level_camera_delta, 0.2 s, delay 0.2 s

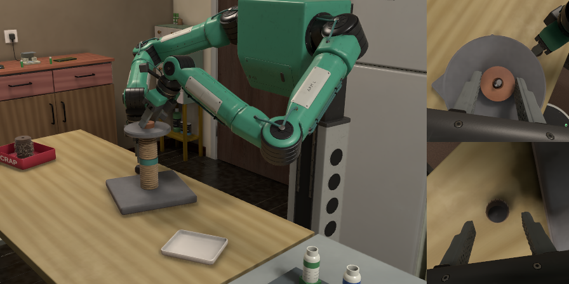R -257 596 1633, 1 100 0, 25 0 -97, 60. L -197 416 1449, -49 83 27, 48 -1 88, 42. Base. Camera 659, 0 32 95, 100 0 0

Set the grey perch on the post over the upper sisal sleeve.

R501517500500500500488 L500501500500500500524 B500500500
